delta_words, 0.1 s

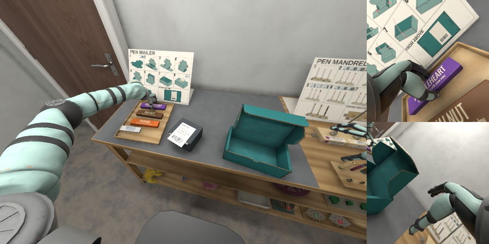R 487 349 211, -11 81 57, -16 -58 80, 81, tips 13 -10 103, 18 89 104, 4 89 105. L -202 491 591, 0 100 0, -19 0 -98, 35, tips 13 -15 105, 17 -63 106, 4 -62 106. Base. Camera 1353, -3 74 67, 100 3 0

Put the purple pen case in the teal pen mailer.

Rt500500500i500499500m500501500 L right 0 close 16t501487497i500507498m500504498 B500500500
